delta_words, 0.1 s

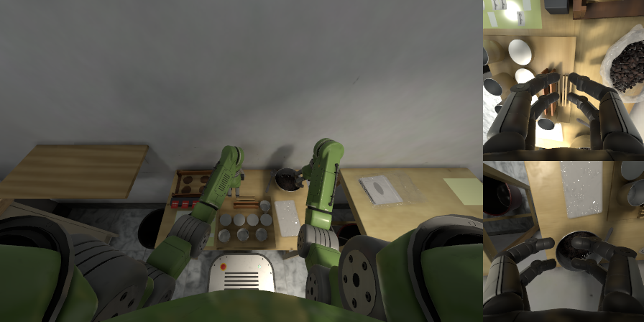R 305 696 353, 0 100 -1, -100 0 8, 22, tips 18 -19 131, 18 19 131, -18 19 131, -18 -19 131. L -38 757 341, -1 99 -15, 0 15 99, 12, tips 19 15 146, 18 -14 146, -18 -14 146, -18 14 147. Base. Head 0 55. Camera 855, 0 82 57, 100 0 0

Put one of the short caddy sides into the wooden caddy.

R right 0 open 1i500500500m500500500r500500500 L right 39 near 26 tipnear 2 open 1t500500500i500500500m500500501r500500500 B500500500
